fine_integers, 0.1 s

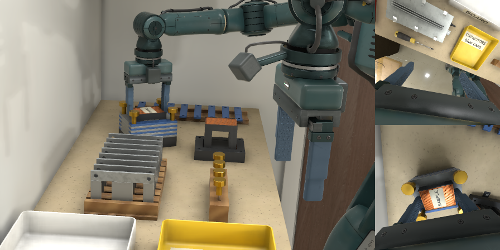R 517 -369 87, -1 0 -100, -96 -26 1, 79. L 402 440 264, 0 0 -100, 0 -100 0, 110. Base. Camera 646 1118 553, -15 -94 -32, -99 14 5
51727,-36870,8698,24924,-19019,-98,7884,40206,44015,26369,-31410,-17,-21,11000,0,0,0

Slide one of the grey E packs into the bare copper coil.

52009,-36661,8292,25090,-18986,-7,9253,40315,44031,26350,-31412,-18,-6,11000,-5,0,0
